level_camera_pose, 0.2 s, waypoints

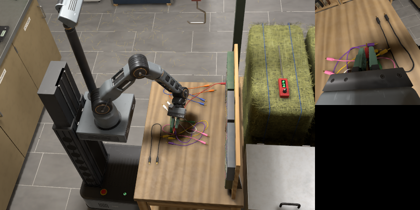R -82 1727 1165, -23 52 -82, -96 -2 26, 11. Base. Camera 1812, -8 79 60, 99 10 0
R480932541477552418404498526011 B500500500

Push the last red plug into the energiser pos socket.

R487926549498552415400498502000
